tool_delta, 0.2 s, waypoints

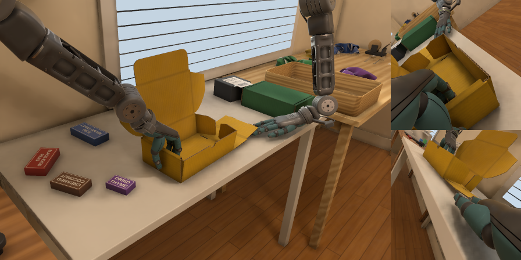R 306 570 1014, -34 94 -3, -93 -34 -12, 28, tips 55 104 74, 26 143 97, 4 150 106, -17 145 97. L -63 497 765, -1 100 -3, -71 -3 -70, 32, tips 15 -26 124, 21 -73 126, 4 -72 125, -13 -68 121. Base. Camera 1271, 2 46 89, 100 -4 0

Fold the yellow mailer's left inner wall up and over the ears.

R500500500500500500501t500500500i500500500m500503496r500500500 L501501483500500500529t500518500i500482499m500482500r500480500 B500500500
